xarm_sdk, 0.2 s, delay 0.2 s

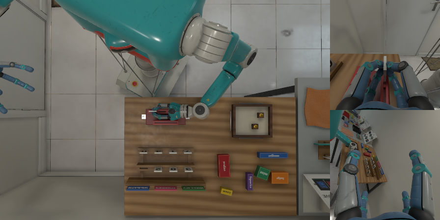R 406 -145 454, 10 98 -15, 99 -12 -10, 126, tips 0 -73 123, 72 0 123, 0 72 123, -72 0 123. L 273 218 90, 47 -84 -29, -51 -52 68, 6, tips 0 10 122, 10 0 123, 0 -10 123, -9 0 123. Base. Camera 253 265 1048, -1 -1 -100, -49 87 0
right.set_servo_cartesian([405.6, -144.8, 453.6, -146.9, -79.5, 50.5])
right.set_gripper_position(850)
right.move_thumb(0.0, -72.6, 123.2)
right.move_index(72.4, 0.0, 123.3)
right.move_middle(0.0, 72.4, 123.3)
right.move_ring(-72.4, 0.0, 123.3)
left.set_servo_cartesian([272.8, 217.8, 90.1, 112.9, -42.2, 13.2])
left.set_gripper_position(42)
left.move_thumb(0.0, 9.7, 122.3)
left.move_index(9.7, 0.0, 122.6)
left.move_middle(0.0, -9.9, 122.6)
left.move_ring(-9.5, 0.0, 122.6)
base.move(0.0, 0.0, 0.0)

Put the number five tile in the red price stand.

right.set_servo_cartesian([405.7, -144.9, 453.6, -147.0, -79.5, 50.6])
left.set_servo_cartesian([272.6, 219.1, 87.5, 112.9, -42.2, 13.7])
left.set_gripper_position(0)
left.move_thumb(0.0, 0.0, 117.1)
left.move_index(-5.3, 1.0, 113.7)
left.move_middle(0.0, 5.1, 114.6)
left.move_ring(5.5, 1.0, 113.6)
base.move(-0.1, 0.0, 0.0)
